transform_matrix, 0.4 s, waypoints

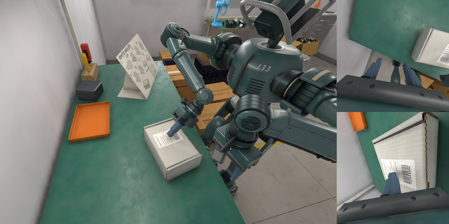R 477 0 102, 71 -2 -71, -71 1 -71, 0. L 441 255 202, -1 0 -100, -1 -100 0, 60. Base. Camera 721 394 632, -38 -65 -66, -88 48 3
right matrix: -0.021 -0.706 0.708 0.477 -1.000 0.012 -0.018 0.000 0.005 -0.708 -0.706 0.102; gripper: 0.000
left matrix: 1.000 -0.011 -0.015 0.441 -0.011 -1.000 0.002 0.255 -0.015 -0.002 -1.000 0.202; gripper: 0.060
base: 0.000 0.000 0.000

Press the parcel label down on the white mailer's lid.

right matrix: -0.020 -0.705 0.709 0.485 -1.000 0.011 -0.017 -0.001 0.005 -0.709 -0.705 0.089
left matrix: 1.000 -0.011 -0.015 0.441 -0.011 -1.000 0.002 0.255 -0.015 -0.002 -1.000 0.201
base: 0.000 0.000 -0.001
